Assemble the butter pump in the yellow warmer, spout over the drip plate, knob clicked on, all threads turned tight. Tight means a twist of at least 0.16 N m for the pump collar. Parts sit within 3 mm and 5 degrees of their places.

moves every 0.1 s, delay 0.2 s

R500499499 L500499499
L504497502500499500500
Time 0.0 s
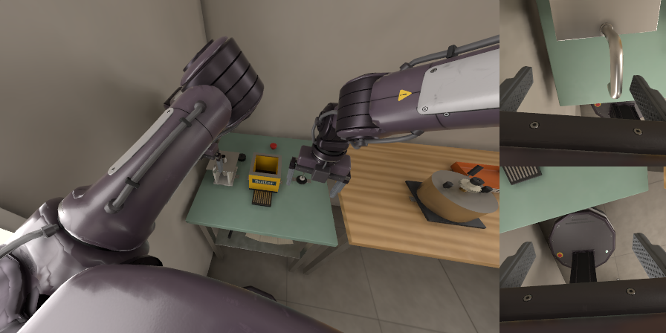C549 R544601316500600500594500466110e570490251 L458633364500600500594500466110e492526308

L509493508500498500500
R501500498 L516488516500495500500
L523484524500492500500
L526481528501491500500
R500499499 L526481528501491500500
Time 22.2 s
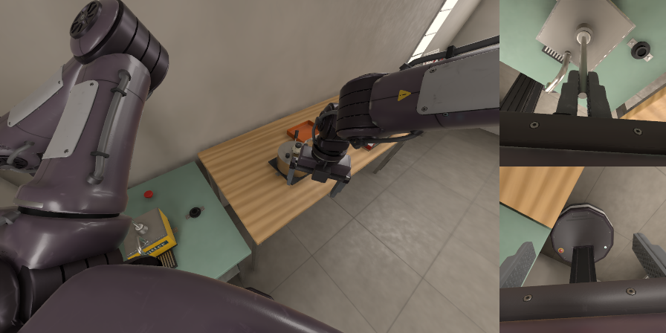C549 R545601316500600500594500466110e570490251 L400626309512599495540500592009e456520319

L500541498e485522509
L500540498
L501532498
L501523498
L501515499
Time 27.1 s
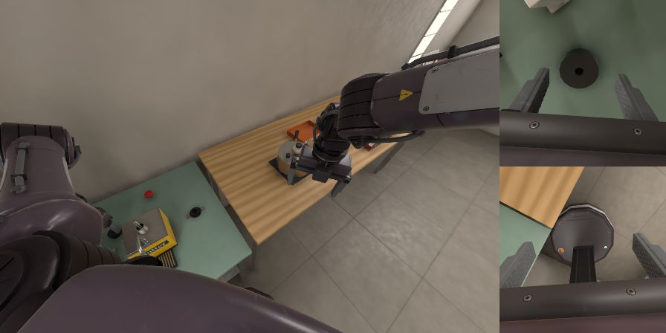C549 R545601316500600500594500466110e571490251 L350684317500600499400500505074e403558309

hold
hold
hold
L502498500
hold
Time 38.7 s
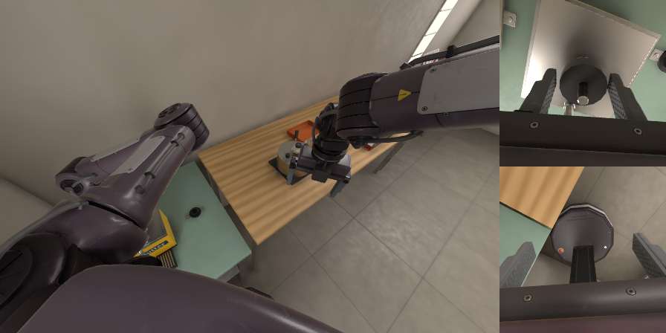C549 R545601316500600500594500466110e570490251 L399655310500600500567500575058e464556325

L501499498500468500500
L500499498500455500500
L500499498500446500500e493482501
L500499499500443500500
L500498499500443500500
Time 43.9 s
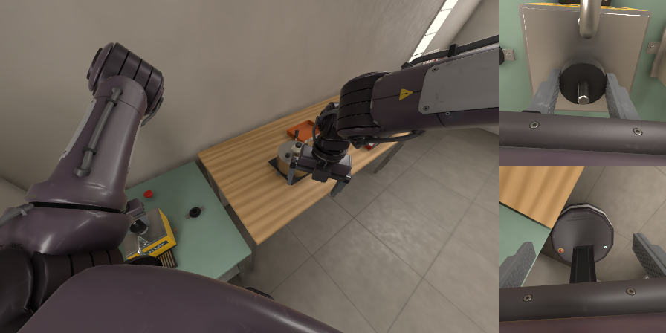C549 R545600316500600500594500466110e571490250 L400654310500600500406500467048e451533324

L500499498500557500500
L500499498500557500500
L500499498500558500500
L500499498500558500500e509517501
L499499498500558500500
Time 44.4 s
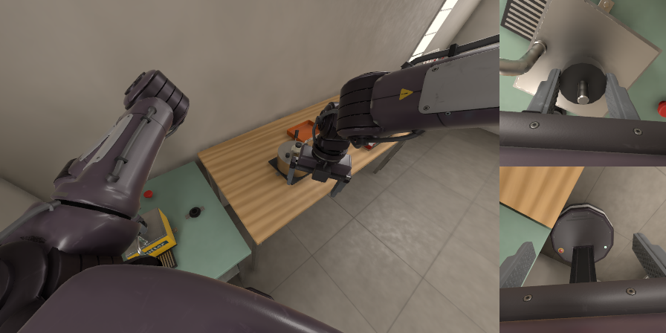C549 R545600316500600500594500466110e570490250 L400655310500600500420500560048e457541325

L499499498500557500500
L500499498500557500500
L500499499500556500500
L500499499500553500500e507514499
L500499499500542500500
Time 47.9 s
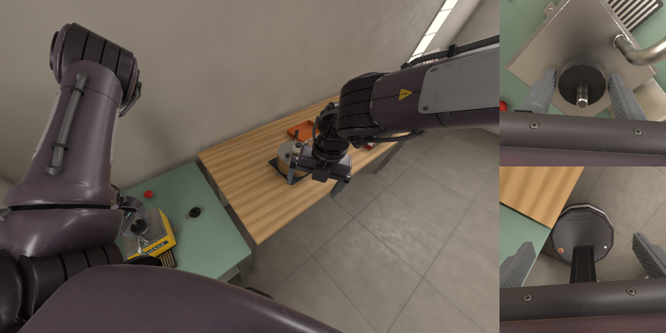C549 R545601316500600500594500466110e571490251 L399655310500600500496500400058e440523320

L501499499500472500500
L501499499500486500500
hold
L501499499500499500500
hold
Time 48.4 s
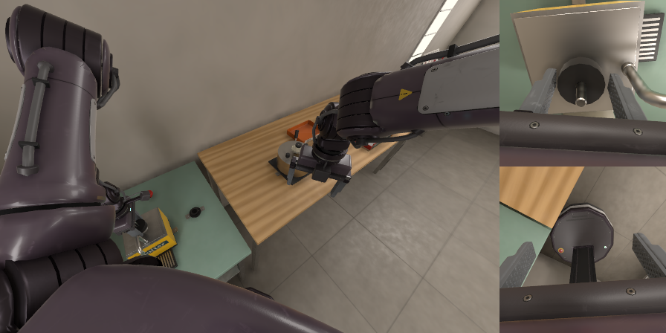C549 R545601316500600500594500466110e571490251 L400655310500600500541500409058e436520317

L500499499
hold
hold
L501499499500500500488
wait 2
L500499498
hold
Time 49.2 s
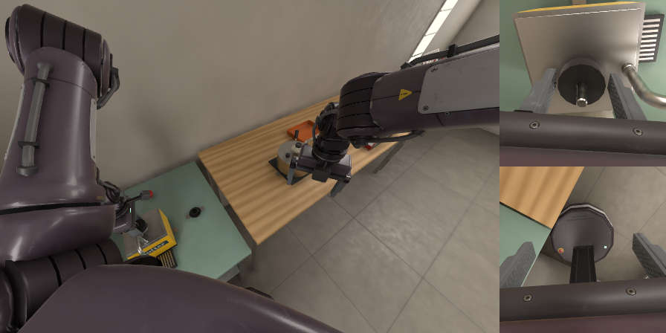C549 R545601316500600500594500466110e571490251 L400655310501600500542500409055e436520317

hold
L500499498500506500500
L500499498500516500496
L500499498500529501500
L500499498500542501500e513510507
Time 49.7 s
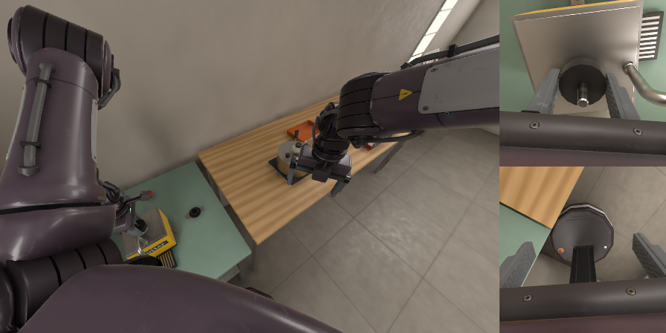C549 R545601316500600500594500466110e571490251 L400655310501600500531500405049e437521318

L500499498500550500500
L500499498500553500500
L500499499500554500500
L500499499500554500500
L500499499500554500500
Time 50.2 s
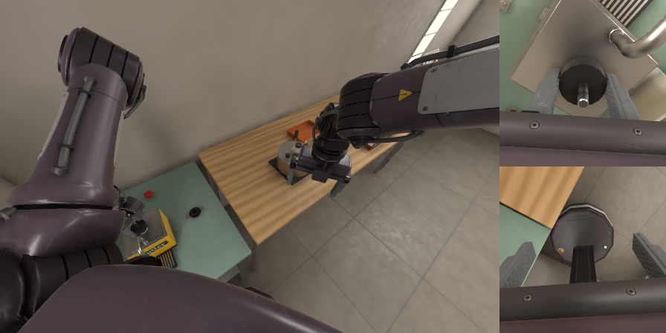C549 R545601316500600500594500466110e571490251 L400655309500600499453500412049e443526321

L500499499500555500500
L500499499500555500500e513515504
L501499498500554500500
L501499498500554500500
L500499498500554500500
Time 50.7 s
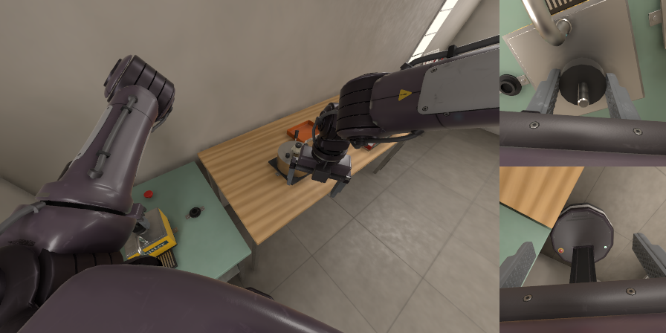C549 R545601316500600500594500466110e571490251 L399655310500600499400500495049e452535324

L500499499500554499500
L500499499500554500500
L501499498500553500500e508516500
L501499498500551500500
L500499498500544500500
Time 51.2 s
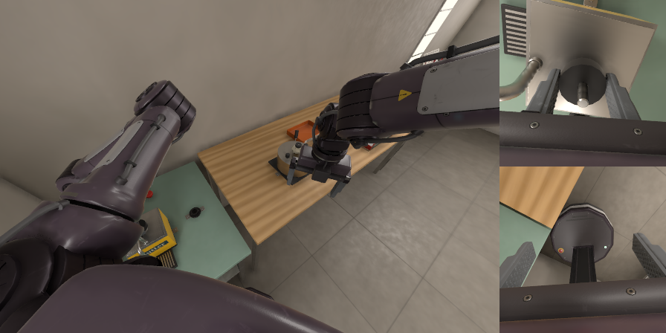C549 R545601316500600500594500466110e570490251 L399655310500600500451500587049e460547326

L500499498499532500500
L500499498499519500500
L500499498500508500500
hold
hold
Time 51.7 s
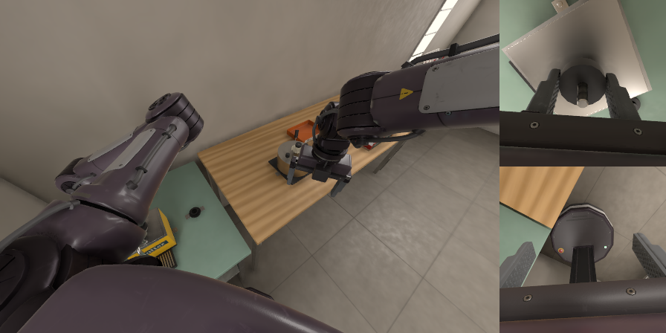C549 R545600316500600500594500466110e570490250 L399655310500600500501500600049e462551326

L501499498500500500510
L501499498500500500509
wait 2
L500499499500498500500
L500499499500490500500
L501499499500478500500
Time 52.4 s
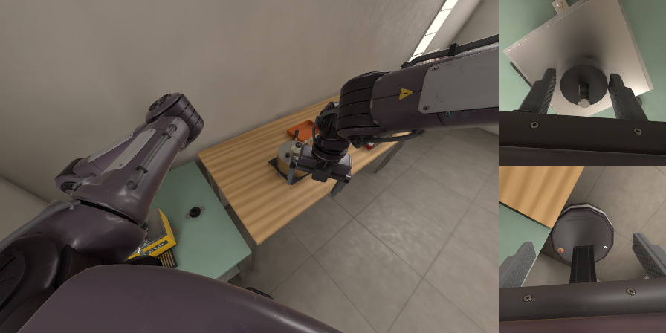C549 R545600316500600500594500466110e570490251 L399655309500600500501500600058e462551326

L501499499500464500500e494486500
L500499499500453500500
L500499499500448500500
L501499498500446500500
L501499498500446500500e488481498
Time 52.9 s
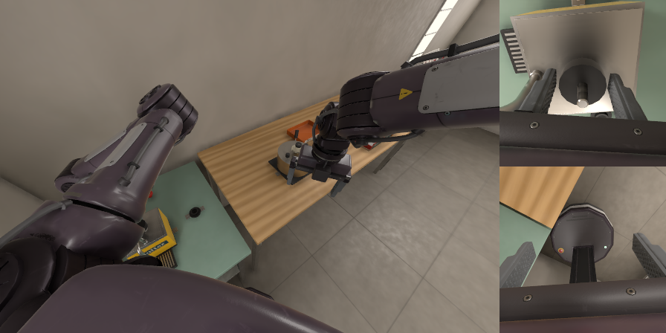C549 R545600316500600500594500466110e570490251 L399655310500600500452500588058e459546326

L501499499500446500500
L501499499500445500500
L501498498500445501500
L501499498500446501500
L500499499500446500500e484482495
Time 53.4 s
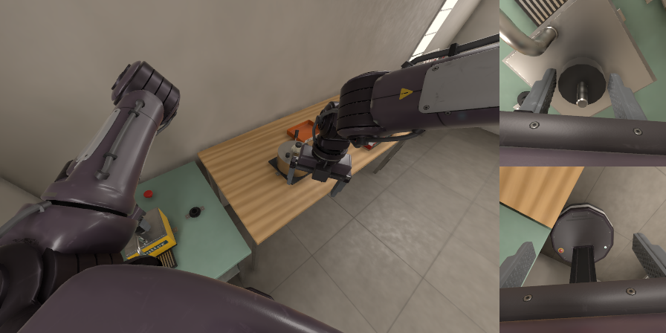C549 R545600316500600500594500466110e571490251 L399655310500600500400500493058e452535324

L500499499500446500500
L500499499500445500500
L501499498500445500500
L501499499500446501500
L501499499500448501500
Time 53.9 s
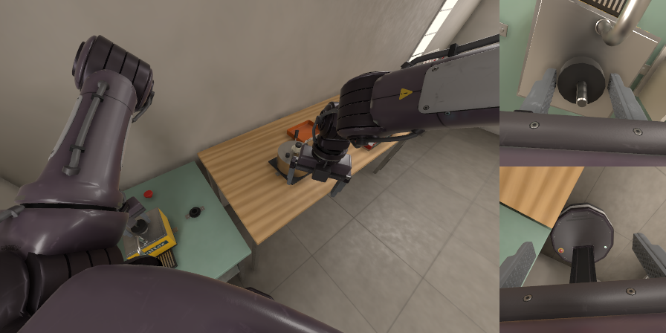C549 R545600316500600500594500466110e571490251 L399655309501600500454500411058e443526321

L501499499500452500500e482486491
L501499498500462500500
L500499498500474500500
L500499499500487500500
hold
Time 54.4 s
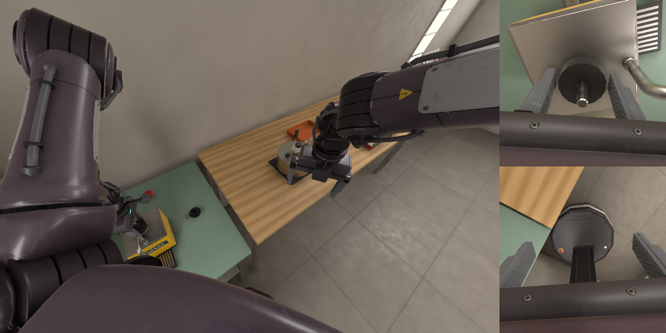C549 R545600316500600500594500466110e571490251 L400655310500600500537500407058e435520317

L501499499
hold
hold
hold
hold
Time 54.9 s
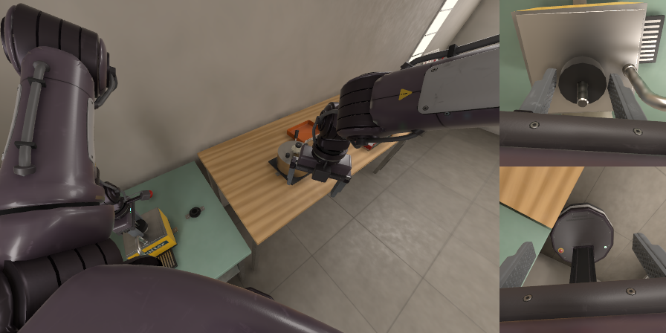C549 R545601316500600500594500466110e571490251 L399655310501600500543500410058e435520317

hold
hold
L500499498500499500488
hold
hold
L501499499
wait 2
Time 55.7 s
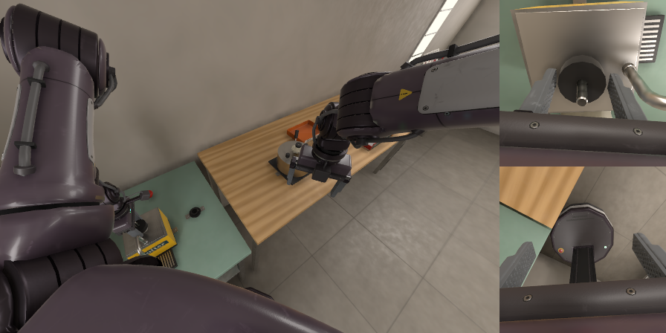C549 R545601316500600500594500466110e571490251 L399655309501600500544500410052e435520317

L502499498500506500500
L501500499500516500500
L501500498500529500500
L501500498500542500500
L501500498500550500500
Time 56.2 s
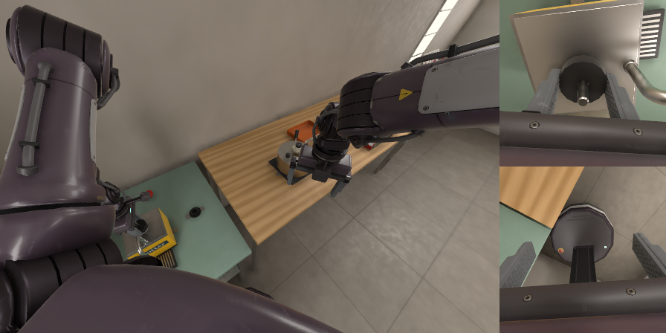C549 R545600316500600500594500466110e571490251 L399655310500600500534500406048e436520318

L501500498500554500500
L501500497500555500500
L501500497500555500500
L501500497500555500500e515516506
L501500498500555500500
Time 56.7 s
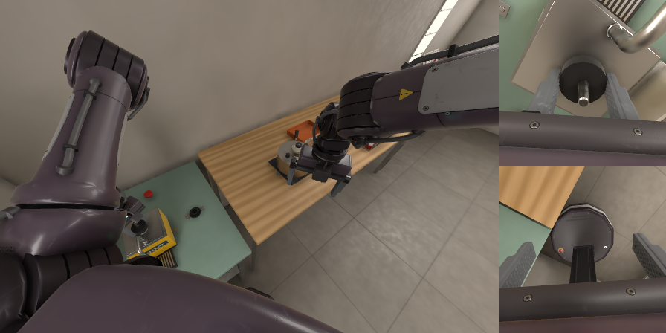C549 R545601316500600500594500466110e571490250 L399655309500600500438500421048e447530323

L500500497500555500500
L500500497499555500500
L500500497499555500500
L500500498500555500500e513517503
L499500498500555500500
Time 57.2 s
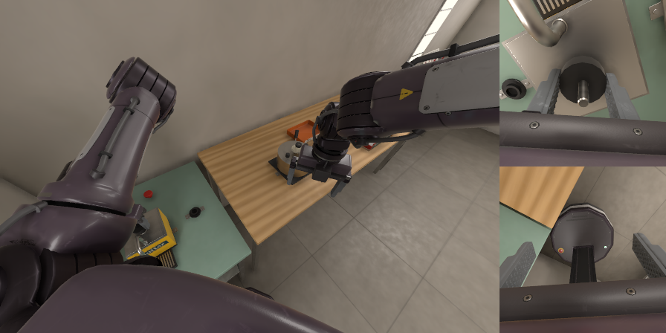C549 R545600316500600500594500466110e570490250 L400655309500600500401500512048e455539325

L499500498500554500500
L499500498500553501500
L499500498500552501500e511515500
L499500498500544500500
L499499498500532500500
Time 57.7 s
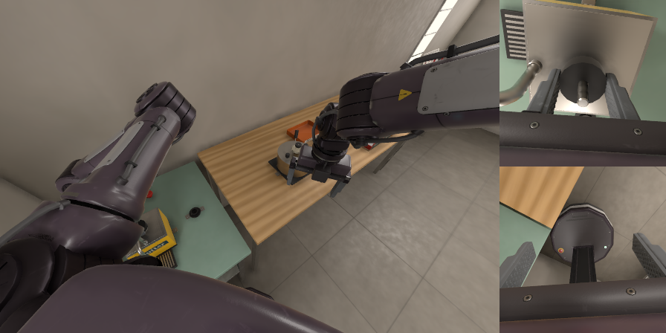C549 R545601316500600500594500466110e570490251 L400656309500600500449500586048e460547326

L499499499500519501500
L498499499500508501500
hold
hold
hold
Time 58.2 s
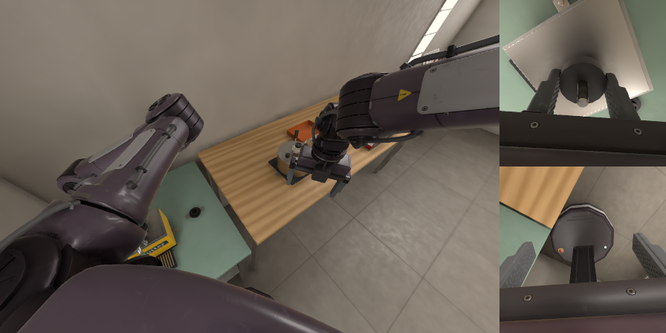C549 R544601316500600500594500466110e570490251 L399656309500600500500500600048e461552326

L500499499500500500500
hold
hold
hold
L501499499500500500500
hold
hold
hold
L501499499500500500510
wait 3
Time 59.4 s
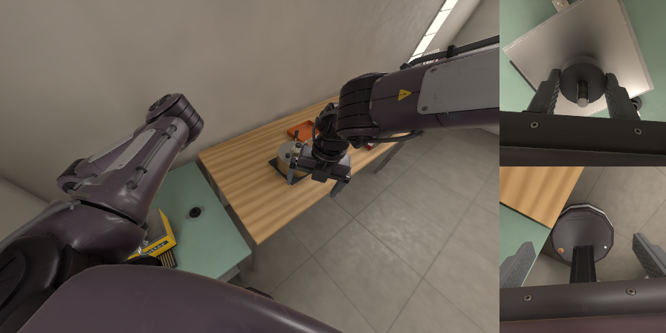C549 R545601316500600500594500466110e571490251 L400656309500600500500500600048e462552326

hold
L500499498
L500499498500497500500
L499499498500486501500
L498500499500474501500
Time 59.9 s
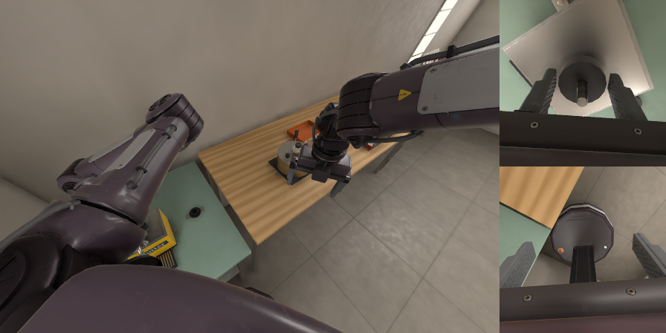C549 R545601316500600500594500466110e570490251 L400656309500600500498500600058e462552326

L499500499500460500500
L500499499500449500500
L500499499500444500500e491480500
L501499498500443500500
L500499499500443500500
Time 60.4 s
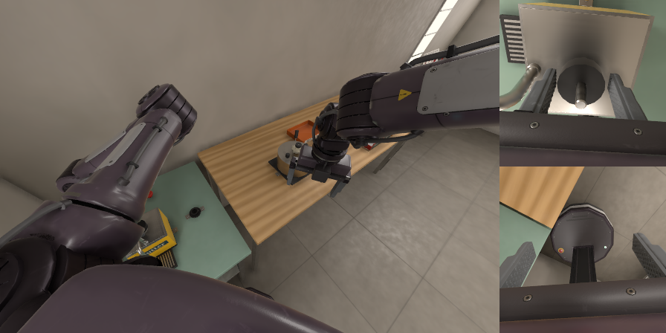C549 R545601316500600500594500466110e570490251 L399656309500600499428500570058e458545326

L500499499500443501500e487481497
L501499499500443501500
L501499498500443500500
L500499498500443500500
L500499499500443500500
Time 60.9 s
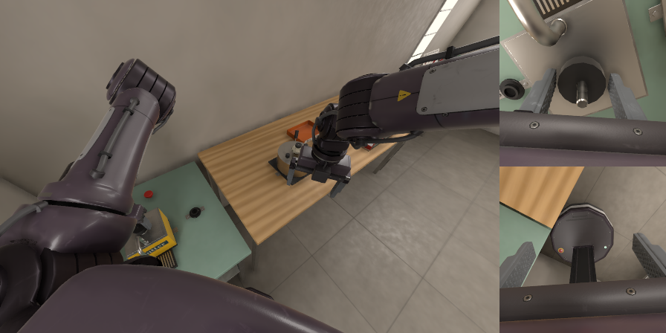C549 R545601316500600500594500466110e570490251 L399656310500600499405500469058e450535324

L500499499500443501500e484482493
L501499499500443501500
L501499499500443500500
L501499499500443500500
L501499499500443500500
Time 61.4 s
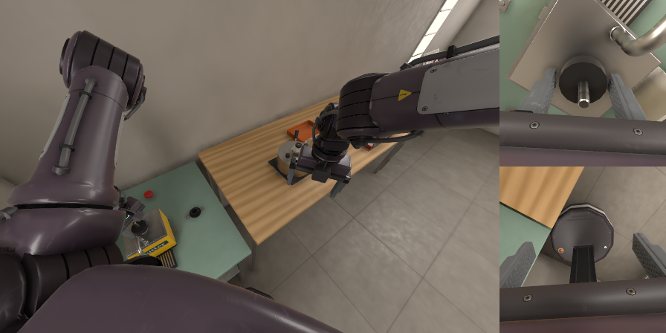C549 R545601316500600500594500466110e571490251 L399656310501600500482500402058e441525321

L500499499500443500500
L500499499500444501500
L501499499500448501500e481488488
L501499499500460500500
L501499499500474500500
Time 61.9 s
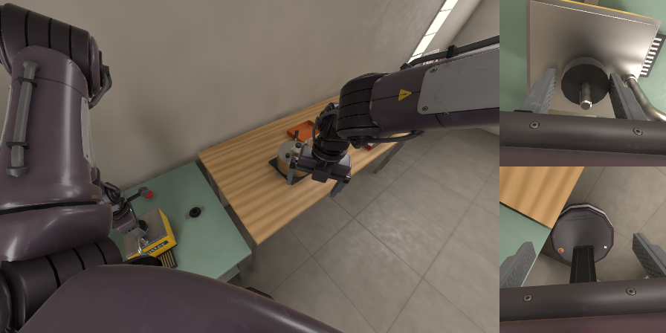C549 R545601316500600500594500466110e571490251 L399656310500600500576500435058e430518315

L500499499500487500500
hold
hold
hold
L501499498500501500488
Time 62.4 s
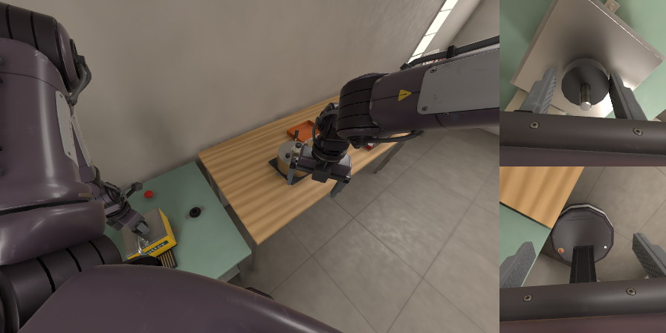C549 R545601316500600500594500466110e571490251 L399656310500600500590500456058e428517313

hold
hold
hold
hold
hold
L499499499500502500500
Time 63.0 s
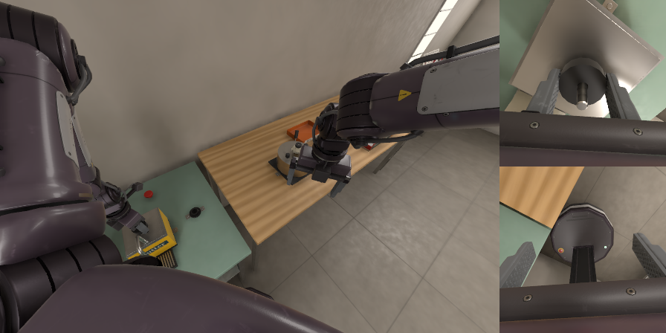C549 R545601316500600500594500466110e571490251 L399656310501600500590499456049e428517313

L499499499501512500497
L499499499501525501500
L499499499500540501500
L499500499500551501500
L500500499500556500500
